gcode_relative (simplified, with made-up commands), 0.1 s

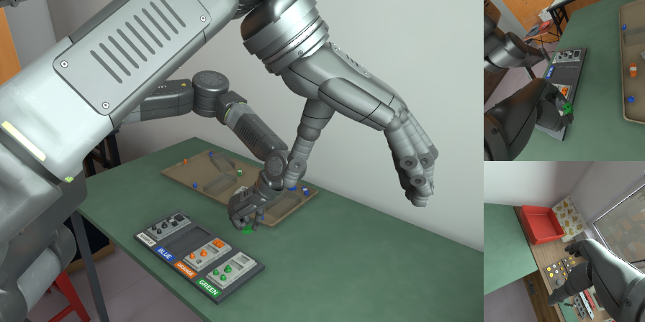R 581 -180 471, 0 0 -100, 100 0 0, 96, tips 15 -12 123, 21 106 124, 4 106 125, -13 107 122, -28 104 102. L 410 257 81, 5 15 -99, 100 5 6, 12, tips 16 -28 124, 16 -65 125, 6 -45 63, -10 -42 56, -22 -42 51. Base. Camera 529 -522 661, -14 88 -45, 99 14 -3

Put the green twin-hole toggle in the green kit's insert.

T2 G91 G1 X-0.7 Y-11.4 Z0.3 A0.0 B0.0 C-7.5 S0.0
